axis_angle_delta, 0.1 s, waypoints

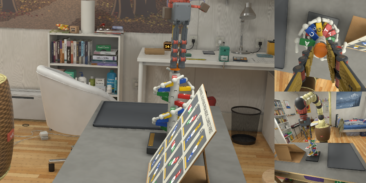R 740 -25 287, -1 0 -100, 25 -97 -1, 28. Camera 696 -1428 527, -5 97 -24, 100 6 3

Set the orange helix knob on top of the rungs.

position: 0.0 -0.1 -0.4; rotation: -0.76 -0.01 -0.64 0.7; gripper: 3.9
